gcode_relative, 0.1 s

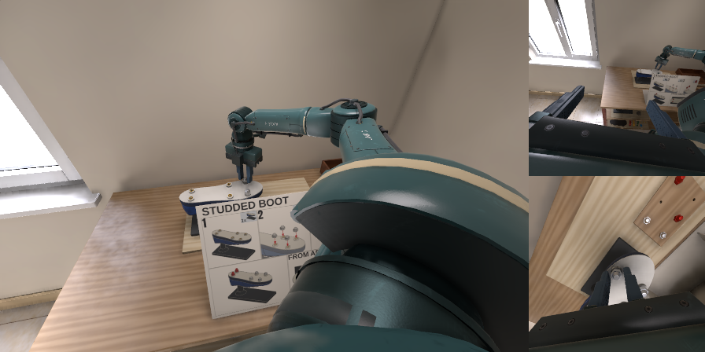R 471 -497 177, 0 0 -100, -99 -12 0, 24. L 267 311 600, 64 -62 -45, -74 -66 -13, 110. Base. Head -54 38. Camera 80 -70 632, 46 -64 -62, -81 -59 0

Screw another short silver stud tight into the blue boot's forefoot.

T1 G91 G1 X0.5 Y0.4 Z-0.2 A0.0 B0.0 C11.3 S24.4
